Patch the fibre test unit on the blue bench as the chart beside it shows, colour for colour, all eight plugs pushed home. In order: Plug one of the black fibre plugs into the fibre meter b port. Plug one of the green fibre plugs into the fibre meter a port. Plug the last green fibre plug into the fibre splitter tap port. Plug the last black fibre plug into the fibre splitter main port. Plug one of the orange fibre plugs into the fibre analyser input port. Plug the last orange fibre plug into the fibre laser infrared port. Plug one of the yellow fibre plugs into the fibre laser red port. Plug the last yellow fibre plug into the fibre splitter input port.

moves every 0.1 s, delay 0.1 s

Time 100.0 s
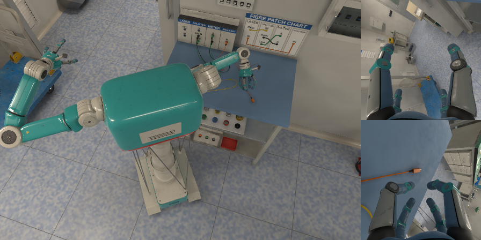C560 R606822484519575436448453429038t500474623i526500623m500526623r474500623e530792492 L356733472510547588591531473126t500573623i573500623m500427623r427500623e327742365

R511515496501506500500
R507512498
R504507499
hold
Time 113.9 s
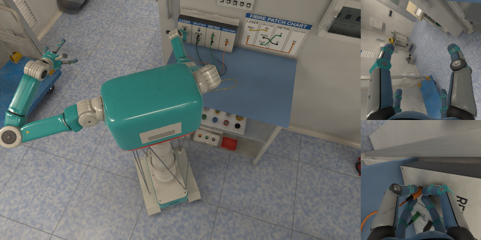C560 R506821599526565571583447518021t500480622i516500619m500514619r479500622e511789491 L356733472510547588591531473126t500573623i573500623m500427623r427500623e327742365

R497481471499491500500t500494502i511500504m500511504r495500501
R499483463499486499500t500496501i505500502
R504488461499483499500m500505501
R508493462499482499500e519527468
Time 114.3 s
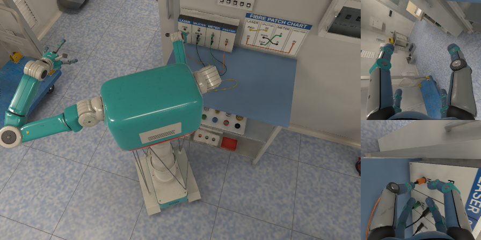C560 R505815585512566574578447534036t500474623i526500623m500524623r474500623e511800477 L356733472510547588591531473126t500573623i573500623m500427623r427500623e327742365

R510497464500481498500m500502500
R511498466500481498500
R512498468500482498500
R511498469501482498500
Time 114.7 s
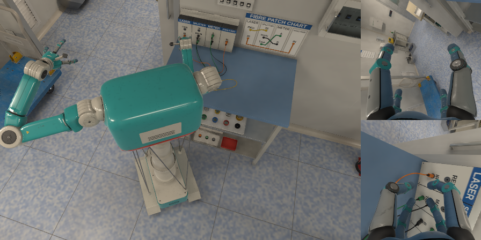C560 R508814570493566575564445554038t500474623i526500623m500526623r474500623e521809465 L356733472510547588591531473126t500573623i573500623m500427623r427500623e327742365

R510499470501481498500
R510499471500481498500
R511499472500481499500
R510500472500481499500
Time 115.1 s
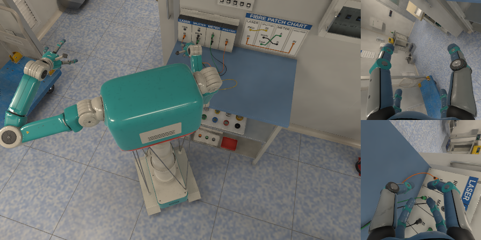C560 R512814557474566571545444569038t500474623i526500623m500526623r474500623e534813456 L356733472510547588591531473126t500573623i573500623m500427623r427500623e327742365

R510501472500482499500
R510501472499482499500
R510500473499481499500
R510501474499481499500
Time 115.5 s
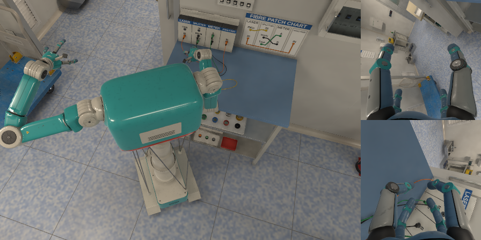C560 R515815545457567561524444579038t500474623i526500623m500526623r474500623e547814450 L356733472510547588591531473126t500573623i573500623m500427623r427500623e327742365

R509502473498482499500
R509502473498482499500
R509502473498481498500
R509502473498481498500
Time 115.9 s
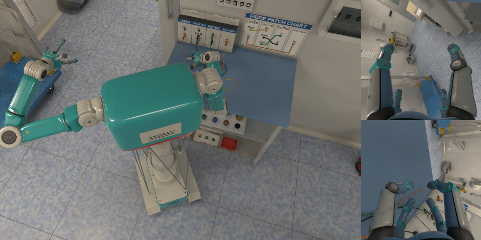C560 R519816533443569545500446584038t500474623i526500623m500526623r474500623e558812445 L356733472510547588591531473126t500573623i573500623m500427623r427500623e327742365

R510502472497482498500e519494493
R510503471497482498500
R509503471497481498500
R510504470497481498500
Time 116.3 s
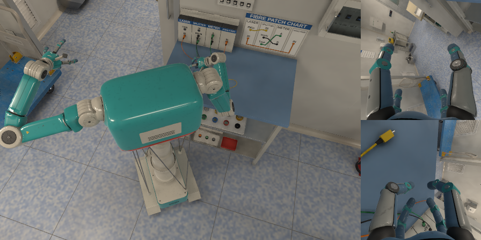C560 R522817520436572525475449583038t500474623i526500623m500526623r474500623e567809441 L356733472510547588591531473126t500573623i573500623m500427623r427500623e327742365

R510505469498482498500
R509507467499482498500
R508509465499482498500e512495484
R507511465499483498500e516492483
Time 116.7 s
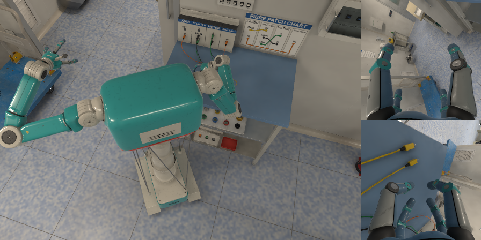C560 R526821505433574506453452574038t500474623i526500623m500526623r474500623e574806435 L356733471510547588591531473126t500573623i573500623m500427623r427500623e327742365

R503514470499486498500e520488483
R499515476500490499500
R496514484500494500500
R495511491
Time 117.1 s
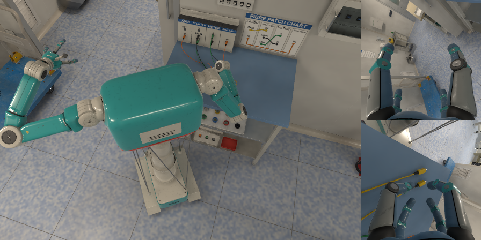C560 R526827494434575495441453565038t500474623i526500623m500526623r474500623e578803428 L356733471510547588591531473126t500573623i573500623m500427623r427500623e327742365

R497506497
hold
hold
hold
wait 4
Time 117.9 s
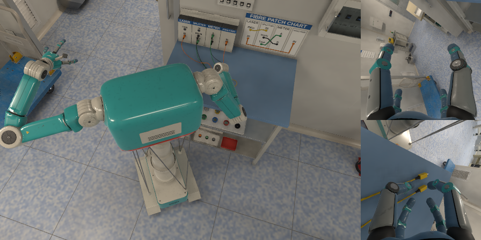C560 R525829493434575495441453565038t500474623i526500623m500526623r474500623e578803427 L356733472510547588591531473126t500573623i573500623m500427623r427500623e327742365

R493501497
R487502493500501500500
R484504490
R484506490
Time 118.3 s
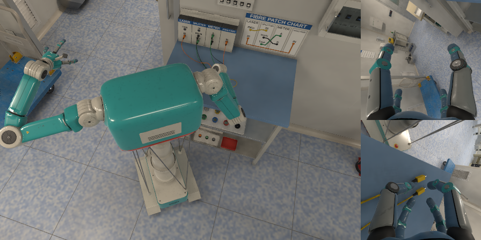C560 R520830491435575495441453566038t500474623i526500623m500526623r474500623e576804426 L356733472510547588591531473126t500573623i573500623m500427623r427500623e327742365

R485509491
R487510493
R491510496
R495508498500501500500t500503500i496500500m500497500r503500500
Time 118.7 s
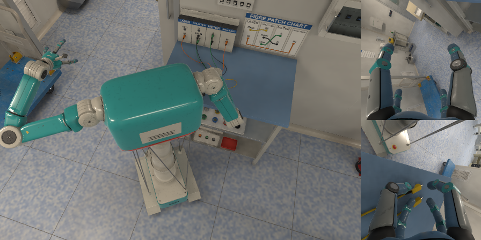C560 R515835488434575495441453566038t500474623i526500623m500526623r474500623e573806423 L356733471510547588591531473126t500573623i573500623m500427623r427500623e327742365

R498505499t500506498i492500498m500493498r508500498
R500503499t500512495i483500493m500483493r518500493
R500503500t500519491i472500485m500472485r528500485
R500502500t500519490i473500484m500473484r527500483
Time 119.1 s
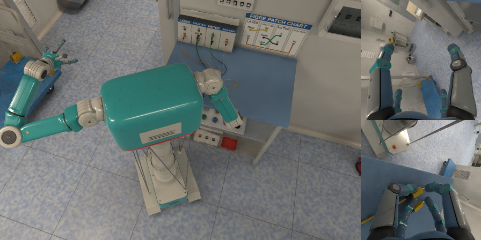C560 R514837488435575496442453567020t500483620i516500620m500516619r484500620e572806422 L356733471510547588591531473126t500573623i573500623m500427623r427500623e327742365

R500501500i482500489m500482489r521500487
R500501500t500509495i496500498m500495498r514500492
R500501500t500504499i502500503m500501502r507500497
Rt500507497i499500500m500497499r511500494
Rt500510495i494500497m500493496r515500492
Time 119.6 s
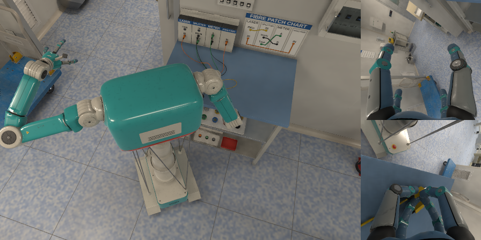C560 R514838488434575496442453566008t500485620i506500616m500507616r487500619e572806422 L356733471510547588591531473126t500573623i573500623m500427623r427500623e327742365

Rt500513493i489500493m500489493r518500489
Rt500515491i487500490m500486490r521500486
Rt500517490i484500488m500484488r524500483
R500499500t500518489i484500488m500483487r525500481
R500490501
R499477504i485500488e501501509
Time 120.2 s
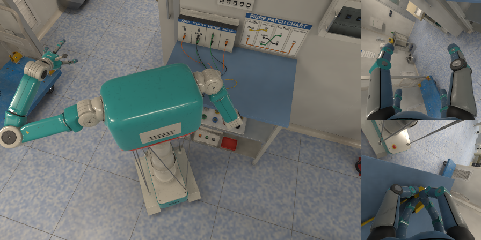C560 R514837488435575496442453567006t500486619i505500615m500506616r487500620e572806422 L356733471510547588591531473126t500573623i573500623m500427623r427500623e327742365

R497466512500504500500t500512493i491500494m500490493r520500487e499503517
R496462520500508500500t500506497i499500499m500498499r512500493e497504523
R495468526500513500500t500503498i502500501m500501500r508500495
R494476528500517501500
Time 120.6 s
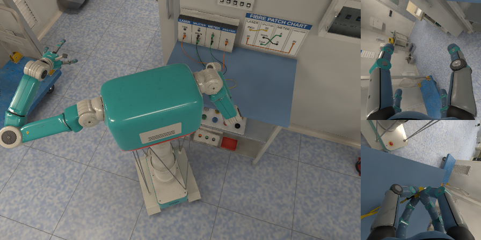C560 R513822496435576503449453573009t500485620i506500616m500507616r487500620e571807431 L356733472510547588591531473126t500573623i573500623m500427623r427500623e327742365

R494483529500518501500t500505498
R493488529500518500500t500508497i497500499m500496499r510500496
R494491528500519500500
R494493526500519500500
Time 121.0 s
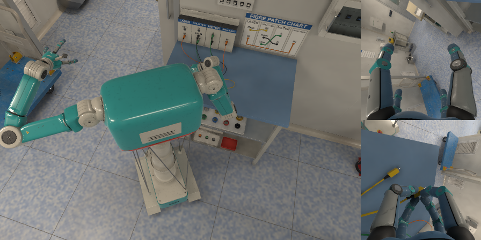C560 R511817508437576518468454583010t500485620i507500616m500508617r486500620e567809437 L356733472510547588591531473126t500573623i573500623m500427623r427500623e327742365

R494493525500519501500t500508497i497500499r511500495e480507509
R494494525500519501500e479506509
R495494524500518500500e480505510
R495494524500518500500
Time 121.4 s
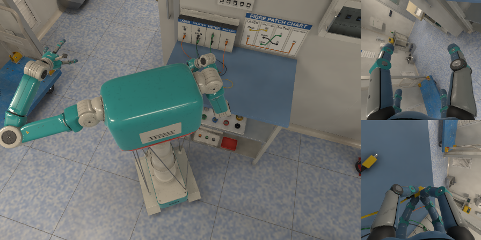C560 R508815521445575537496454589009t500485621i507500617m500507617r487500621e557812443 L356733472510547588591531473126t500573623i573500623m500427623r427500623e327742365

R495494524501519500500
R495494523501519500500
R494495522500519500500
R494495523500519500500
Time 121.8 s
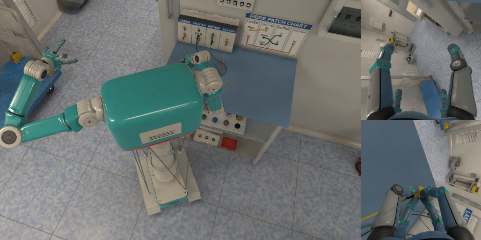C560 R506813532458575551520453586009t500485621i507500617m500507617r487500621e548814448 L356733472510547588591531473126t500573623i573500623m500427623r427500623e327742365

R495494523500518500500
R495494523500518500500
R495494524500519500500
R494495524500519500500t500509495m500496498
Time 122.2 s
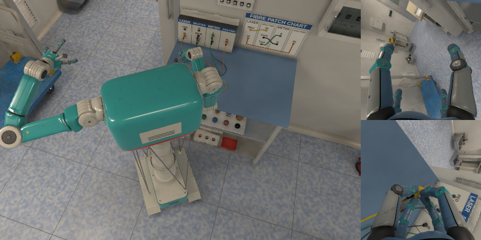C560 R505811542474575560543453577009t500485621i507500617m500507617r487500621e538813455 L356733472510547588591531473126t500573623i573500623m500427623r427500623e327742365

R494495524500519500500
R494494525500519500500
R494494525500518500500
R494494526500518501500
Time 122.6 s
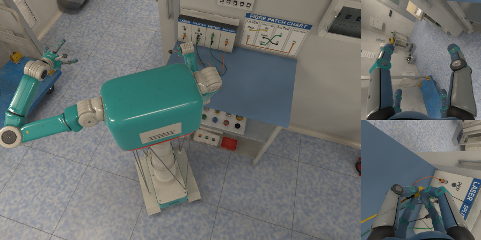C560 R503809554492576565563453562009t500485621i507500617m500507617r486500621e528810464 L356733472510547588591531473126t500573623i573500623m500427623r427500623e327742365

R494495528500519501500
R495495529500519500500
R496496531500518500500t500510495i495500497m500494497r513500493
R497497534500518500500t500512493i491500495m500491494r517500490
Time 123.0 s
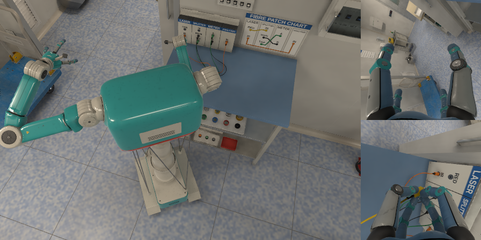C560 R501807567510576564578454543008t500485621i507500617m500507617r486500621e518804474 L356733472510547588591531473126t500573623i573500623m500427623r427500623e327742365

R499499537501517500500t500510495i495500497m500495497r513500493
R501500538501514500500t500512493i492500495m500492494r517500490
R503502537500508500500t500515491i489500493m500488492r520500487
R504503533500503500500t500517489i486500490m500485489r523500484
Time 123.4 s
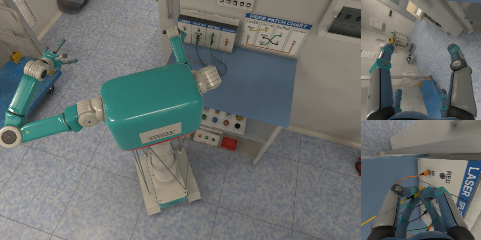C560 R502808583523576561584453526008t500486621i505500616m500506617r487500621e514794487 L356733472510547588591531473126t500573623i573500623m500427623r427500623e327742365

R504503524t500519488i484500488m500483487r526500481
R504501515t500521486i482500485m500480484r529500478
R502500507t500518488i485500488m500483487r526500481
Rt500512493i492500495m500490494r519500488
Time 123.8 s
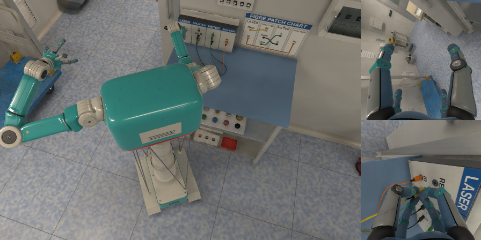C560 R504810591523576561585453526006t500487620i505500616m500506616r487500621e514789492 L356733472510547588591531473126t500573623i573500623m500427623r427500623e327742365

Rt500506497i499500500m500498499r511500494
hold
Rm500497498
Rt500508496i497500498
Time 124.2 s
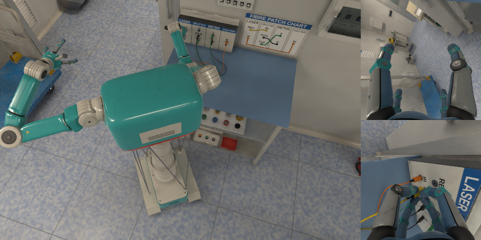C560 R504810591523575561585453526009t500485621i506500617m500507618r486500621e514789492 L356733472510547588591531473126t500573623i573500623m500427623r427500623e327742365

hold
R500498499
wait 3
R502497506501500500500
R504496512502499500500
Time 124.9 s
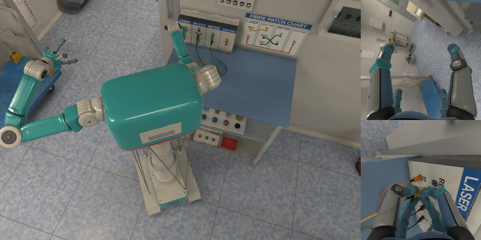C560 R504809591523575561585453526009t500485621i506500617m500507618r486500621e514789492 L356733472510547588591531473126t500573623i573500623m500427623r427500623e327742365

R504497513
R503498511
R503498509
R502498507
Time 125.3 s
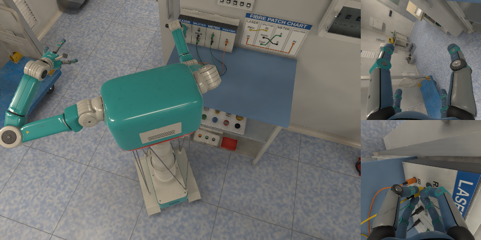C560 R505809596523574563584453526009t500485621i506500617m500507618r486500621e515786495 L356733472510547588591531473126t500573623i573500623m500427623r427500623e327742365

R502499505
R501498505
Rt500509495i496500497m500494497r514501493
Rt500512493i492500495m500491494r517501490
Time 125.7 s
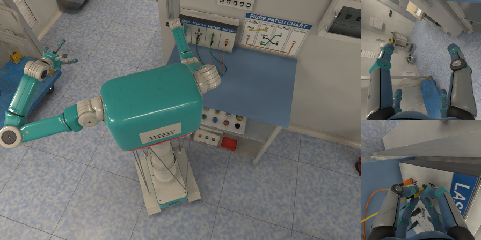C560 R506809598523575563584453526009t500485621i506500617m500507618r486500621e515784497 L356733471510547588591531473126t500573623i573500623m500427623r427500623e327742365

R502499502t500514491i489500492m500487491r521501487
Rt500516490i486500490m500485489r524501484
R502499502t500519487i483500486m500481485r528501479
R502500505502500499500t500519487i482500485m500480484r530501477
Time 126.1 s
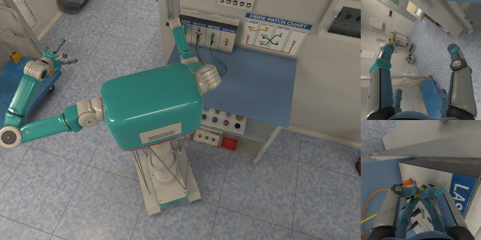C560 R506809598523575563584453526006t500487620i505500616m500506617r486500621e515784497 L356733471510547588591531473126t500573623i573500623m500427623r427500623e327742365

R503500507504500499500r530501477
R504500508506500498500m500481485r530501477
R504501510507500498500
R504501510507500498500
